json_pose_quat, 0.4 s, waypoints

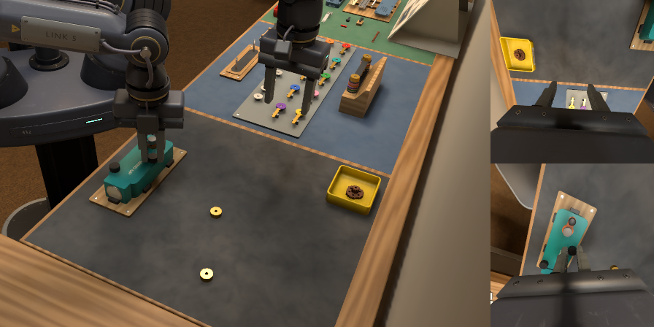R 430 126 57, 0 0 -100, 34 94 0, 16. L 450 373 132, 0 0 -100, -74 -67 0, 60. Base. Camera 1118 -32 643, -68 34 -65, 39 92 7
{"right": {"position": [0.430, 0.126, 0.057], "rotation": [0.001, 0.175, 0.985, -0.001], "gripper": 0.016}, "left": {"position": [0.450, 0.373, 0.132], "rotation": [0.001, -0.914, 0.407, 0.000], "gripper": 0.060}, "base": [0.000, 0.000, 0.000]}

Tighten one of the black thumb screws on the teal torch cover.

{"right": {"position": [0.431, 0.125, 0.057], "rotation": [0.000, 0.615, 0.789, -0.002], "gripper": 0.009}, "left": {"position": [0.451, 0.373, 0.132], "rotation": [-0.001, -0.914, 0.405, -0.001]}, "base": [0.001, 0.000, -0.001]}
